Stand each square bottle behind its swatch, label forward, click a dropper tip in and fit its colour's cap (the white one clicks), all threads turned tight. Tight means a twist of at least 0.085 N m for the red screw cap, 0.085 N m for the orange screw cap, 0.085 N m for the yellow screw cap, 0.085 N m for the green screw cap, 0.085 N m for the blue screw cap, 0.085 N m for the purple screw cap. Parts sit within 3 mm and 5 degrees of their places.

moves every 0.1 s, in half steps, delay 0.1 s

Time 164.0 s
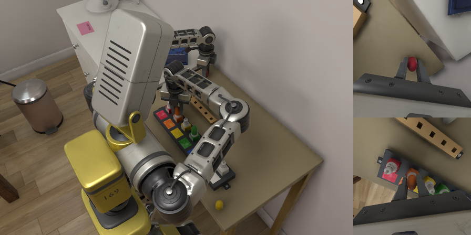C550 R487725446500600500593501463023e531665389 L519739517500600500541500591023e453675491

R502504499498616501500
R502504499498616501500
R502504499499616498500
R500504500500616500500
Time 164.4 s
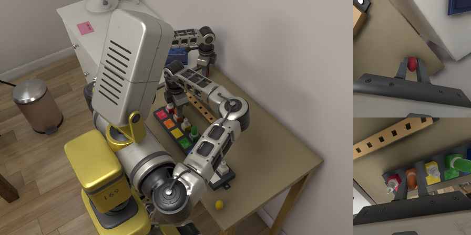C550 R487725446500600501533501406023e531663389 L519739517500600500541500591023e453675491

R500504500498614501500
R502504499498600501500
R500504500500580500500
R500504500500546500500
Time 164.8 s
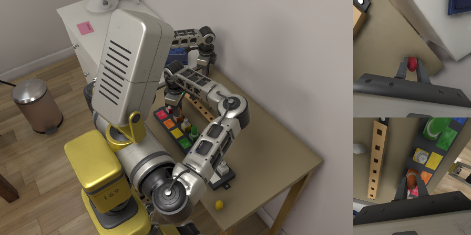C550 R487725446500600500454500411023e530661389 L519739517500600500541500591023e453675491

R500504500500516500500
hold
R500504500500500500500
R500500500
hold
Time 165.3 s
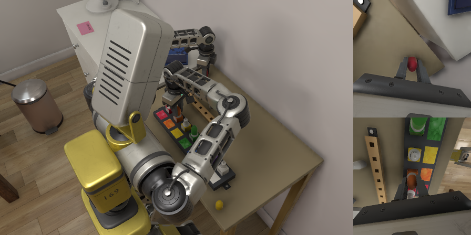C550 R487725446500600500437500422023e530660389 L519739517500600500541500591023e453675491

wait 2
R500500500500500500513
hold
R501500502500498500500
R501500502500476500500
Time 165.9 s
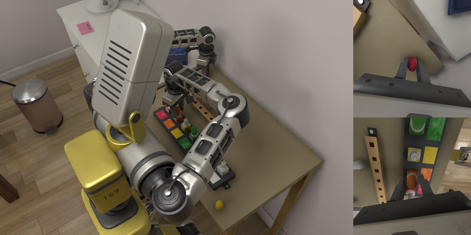C550 R487725446500600500437500422036e530660389 L519739517500600500541500591023e453675491

R500500500500448500500
R498500501500422500500
R500500500500404500500
R500500500500394500500
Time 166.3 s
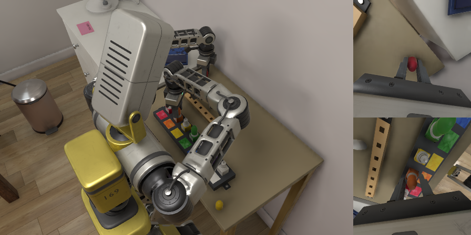C550 R487725446500600500476500403036e531661389 L519739517500600500541500591023e453675492

R500500500500392500500
R501500502500392500500
R501500502500392500500
R500500500500392500500
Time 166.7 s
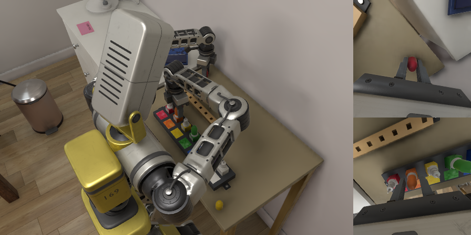C550 R487725446500600500553500415036e531663389 L519739517500600500541500591023e453675492

R500500500500392500500
R500500500502392499500
R500500500502392499500
R500500500500392500500
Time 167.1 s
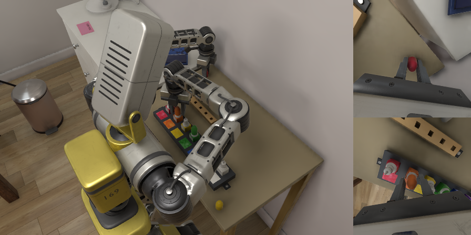C550 R487725446500600500598500480036e531665389 L519739517500600500541500591023e453675491

R500500500500392500500
R500502500500392500500
R500502500500394500500
R501500502500406500500
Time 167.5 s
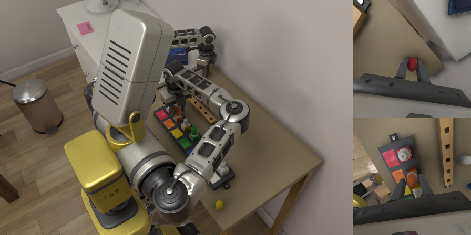C550 R487725446500600500583500556036e532666389 L519739517500600500541500591023e453675491

R501500502500422500464
R500500500500450500500
hold
hold
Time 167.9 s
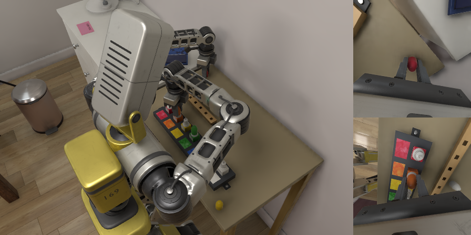C550 R487725446500600500547500588022e532667389 L519739517500600500541500591023e453675491

R500500500500502500500
R500500500500524500500
R500500500500552500500
R500500500500578500500
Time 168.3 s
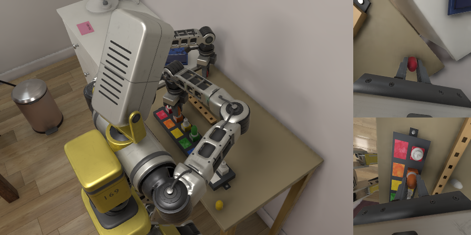C550 R487725446500600500558500582022e532667389 L519739517500600500541500591023e453675491

R500502500500598500500
R500502500498606501500
R501500502498608501500
R501502502500608500500
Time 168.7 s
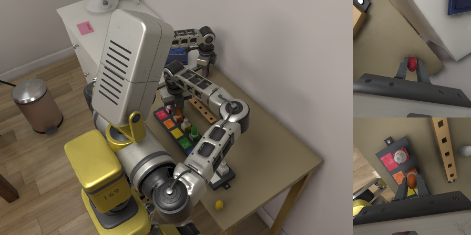C550 R487725446500600500597500524022e531666389 L519739517500600500541500591023e453675491

R501502502500608500500
R501502502500608500500
R501502502500608500500
R501502502499608498500
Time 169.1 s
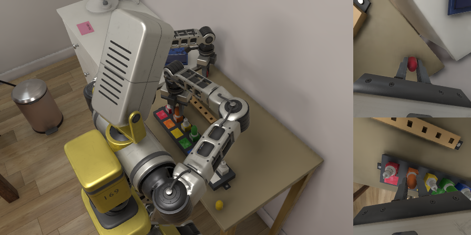C550 R487725446499600500585501447022e531665389 L519739517500600500541500591023e453675491

R503502501499608498500
R503502501502608499500
R503502501502608499500e500496500
R503502501500608500500
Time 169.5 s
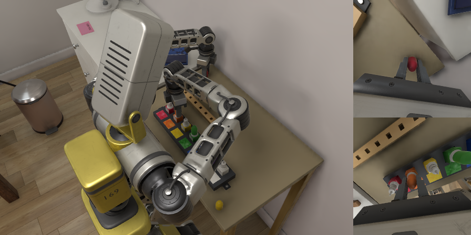C550 R487725446499600500520501402022e531662389 L519739517500600500541500591023e453675491

R503502501499608498500
R502502499499596498500
R503502501499580498500
R503502501500550500500
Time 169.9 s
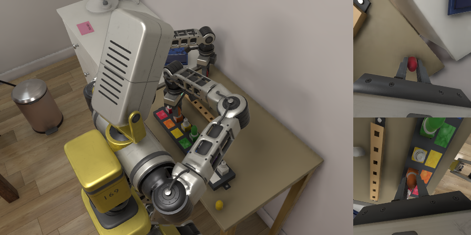C550 R487725446500600500450500413023e530661389 L519739517500600500541500591023e453675491

R500502500500522500500
hold
R500502500500504500500
hold
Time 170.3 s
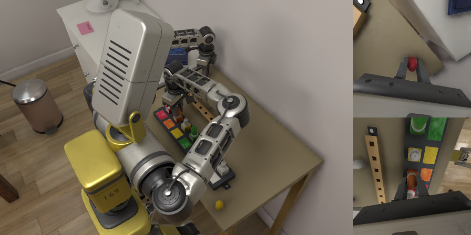C550 R487725446500600500438500422023e530660389 L519739517500600500541500591023e453675491

hold
R500502500500494500500
R500502500500488500514
R500502500500490500500
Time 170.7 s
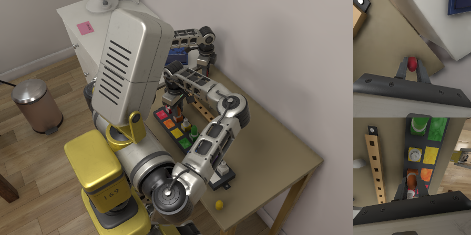C550 R487725446500600500440500420026e530660389 L519739517500600500541500591023e453675491

hold
hold
R501498502500498500500 L500500500500498500500
R501488502500490500500 L498492497500490500500
R503476501500476500500 L495478491500476500500
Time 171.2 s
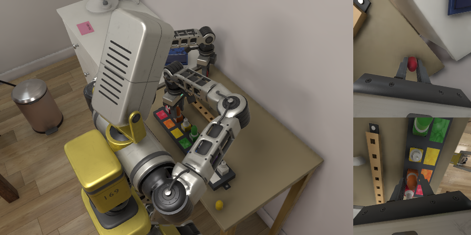C550 R487725446500600500443500418037e530660389 L519739517500600500540500591023e453675492

R509460499500450500500 L489448481500450500500
R523450500500426500500 L481424469500426500500
R547458500500410500500 L469408453500410500500
R570476500500404500500 L457408437498402501500e443458511
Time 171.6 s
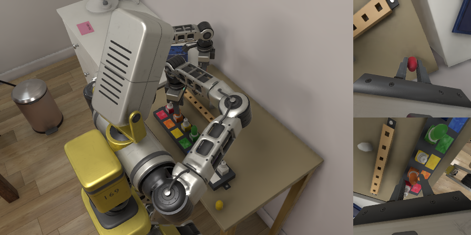C550 R490717446500600500475500403037e532658387 L517729513500600500507500600023e447671493

R593492500500402500500 L446422423498400501500e435462509
R610498501500402500500 L440444412498402501500e431474506
R619500503500404500500 L433470405498404501500e435486504
R620500502500406500500 L433488400498406501500
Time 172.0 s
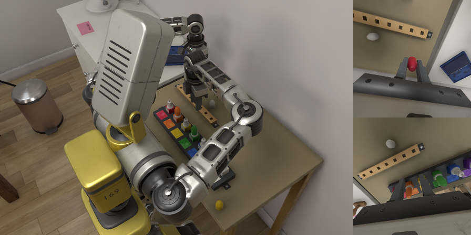C550 R509714446499600500544500410037e540660381 L506713497500600501439500579023e434664495

R618502501502406499500 L432498399498406501500
R615502501502404499500 L433500400498404501500
R599510501501404497500 L437502407497402499500
R580522501501408497500 L443502418497400499500e472496496
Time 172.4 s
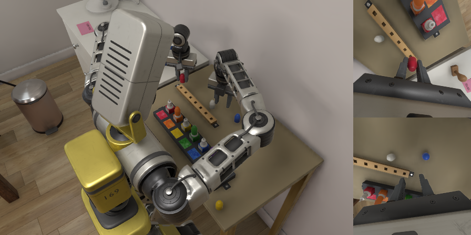C550 R534714446499600500592501460037e546663375 L491711477500600501402500521023e422663496

R555540502500428500500 L454502432498400501500e480492498
R533556501500454500500 L465502446498402501500e487492498
R514554501502476499500 L477506465498418501500e490494499
R505536501 L485510479498442501500
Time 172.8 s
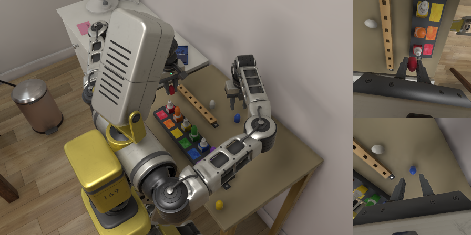C550 R547722446499600500599501511037e547668374 L481711462500600501413500450023e417662495

R500518500500498500500 L493512488498468501500
L497514495500488500500
L500512500
L500506500
